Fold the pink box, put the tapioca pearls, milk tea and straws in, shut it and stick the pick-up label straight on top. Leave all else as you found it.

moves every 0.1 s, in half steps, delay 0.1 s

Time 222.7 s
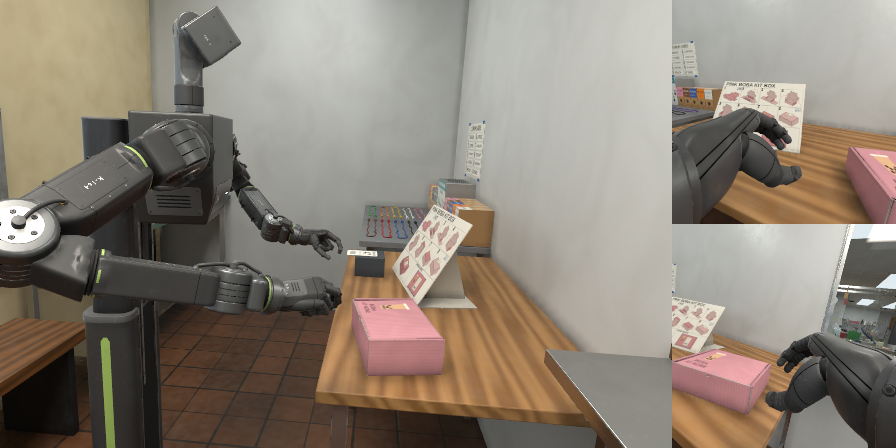C511 R494580452538570560586450504035t512515604i520563605m505563606r492534555l482532550e391541399 L500586582564560451424537446031t512483605i520439605m505439605r492466556l482467550e414532641

R489494476490490492500 L475492539501496497500
R487494477490490492500 L473492538e502448511
R487492477490490492500 L475492534501496497500e489466505
R487494477490490492500 L478494532503498498500e467482501
R489494476490490492500 L480496531e431506491
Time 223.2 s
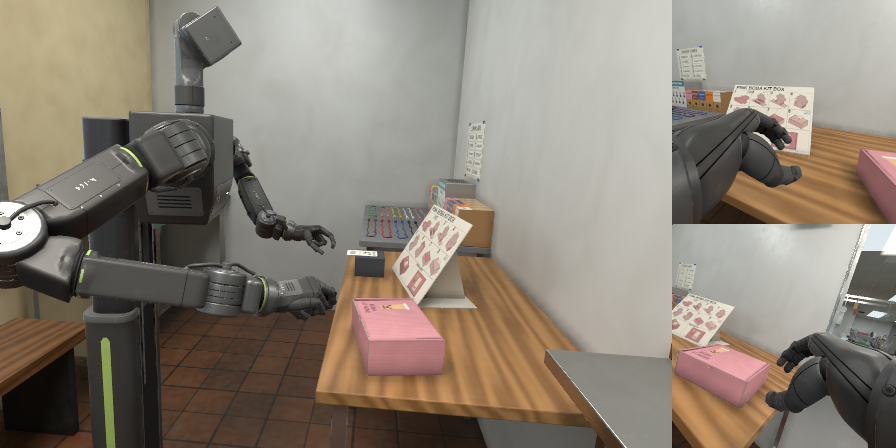C511 R491579447538573558583446514035t512515604i520563605m505563606r492534555l482532550e386543402 L495584589566559453426538445031t512483605i520439605m505439605r492466556l482467550e413523643

R489494476490490492500 L480496538505498497500e398522482
R489494476490490492500 L479494543e374538467
R487492477490490492500e485512517 L477494545507496496500e368546455
R487492477490490492500e486516519 L478494542e377548448
R485492467486486490500e485526527 L478498553509496496500e382552437
